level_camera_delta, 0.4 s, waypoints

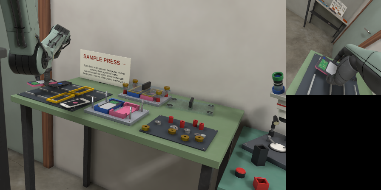R -446 368 1231, -1 100 1, -75 -1 67, 34, tips 20 19 149, 19 91 150, 8 53 76, -14 51 68. Camera 431, 3 31 95, 100 -8 0

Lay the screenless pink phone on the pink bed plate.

R562491471499551500485t500512499i501489499m500500500r500500500
